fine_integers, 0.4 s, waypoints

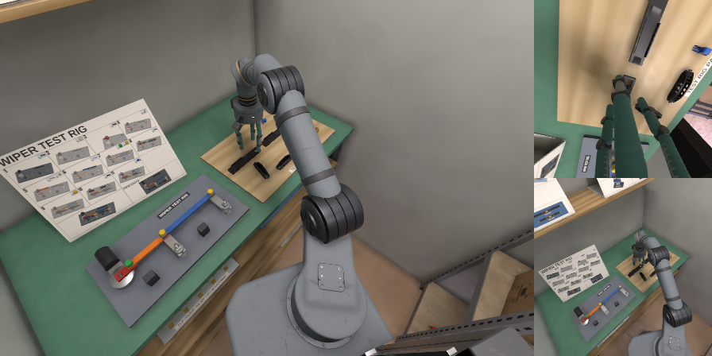R 675 -35 63, 0 0 -100, 0 -100 0, 63. Camera 10 143 732, 57 -21 -79, -35 -94 0
67487,-3517,6266,31410,-4,44,6285

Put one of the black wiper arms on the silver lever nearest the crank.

67450,-3431,2279,31400,-154,-1,6288
